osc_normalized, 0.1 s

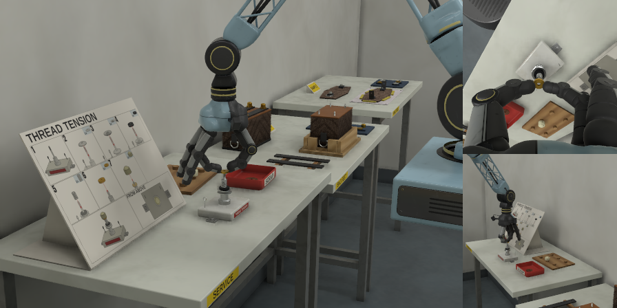R 634 7 107, 0 -1 -100, 73 68 -1, 12, tips 0 -21 158, 30 98 176, 0 15 161, -30 98 175. Camera -93 1389 578, 44 -86 -27, -89 -46 0

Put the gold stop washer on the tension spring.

[0.000, 0.000, -0.008, 0.000, 0.000, 0.000, 1.00, 0.000, 0.000, 0.000, 0.000, 0.000, 0.000, 0.000, 0.000, 0.000, 0.000, 0.000, 0.000]
